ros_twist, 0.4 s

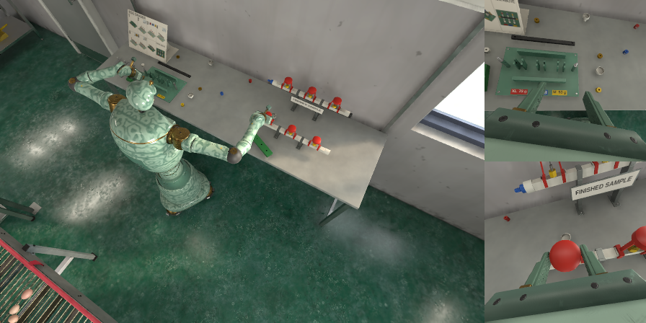R 565 -537 1039, 74 1 -67, 1 -100 0, 56. L 390 350 1105, 60 -11 -79, -17 -99 0, 72. Base. Camera -362 -928 2437, 35 24 -91, 51 -86 -2

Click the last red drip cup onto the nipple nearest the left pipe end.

right_twist: {linear: {x: 0.002, y: -0.001, z: -0.051}, angular: {x: 0.01, y: 0.02, z: -0.02}}
right_gripper: {position: 0.049}
left_twist: {linear: {x: 0.000, y: 0.000, z: 0.000}, angular: {x: 0.00, y: 0.00, z: 0.00}}
left_gripper: {position: 0.072}
cmd_vel: {linear: {x: 0.000, y: 0.000}, angular: {z: 0.000}}
